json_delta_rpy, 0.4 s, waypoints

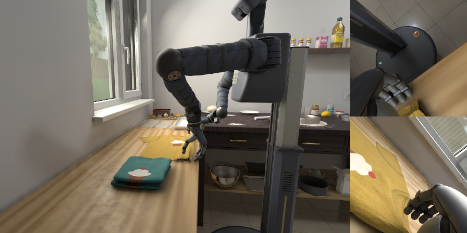R 324 -280 880, 37 -17 -91, 93 0 37, 44, tips 15 17 125, 21 76 125, 4 77 126, -12 76 121, -28 79 109. L 323 107 880, 50 0 -87, 87 0 50, 46, tips 15 -17 124, 21 -78 126, 4 -77 125, -12 -77 122, -28 -79 109. Base. Camera 275 966 1206, 13 -98 -17, -99 -14 0

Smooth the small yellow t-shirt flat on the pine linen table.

{"right": {"position": {"x": -13.5, "y": -3.9, "z": 14.6}, "rotation": {"roll": 1.7, "pitch": 2.5, "yaw": 1.0}, "thumb": {"thumb_x": -0.1, "thumb_y": 0.1, "thumb_z": 0.0}, "index": {"index_x": 0.0, "index_y": -0.2, "index_z": 0.0}, "middle": {"middle_x": 0.0, "middle_y": 0.2, "middle_z": 0.1}, "ring": {"ring_x": 0.0, "ring_y": 0.1, "ring_z": 0.0}, "little": {"little_x": 0.4, "little_y": 0.3, "little_z": -0.4}}, "left": {"position": {"x": -16.7, "y": 0.6, "z": 18.2}, "rotation": {"roll": -0.1, "pitch": -0.1, "yaw": 2.5}, "thumb": {"thumb_x": -0.1, "thumb_y": 0.3, "thumb_z": 0.1}, "index": {"index_x": 0.0, "index_y": 1.5, "index_z": -0.5}, "middle": {"middle_x": 0.1, "middle_y": -0.3, "middle_z": -0.2}, "ring": {"ring_x": -0.1, "ring_y": -0.1, "ring_z": 0.0}, "little": {"little_x": 0.0, "little_y": -0.2, "little_z": 0.0}}}
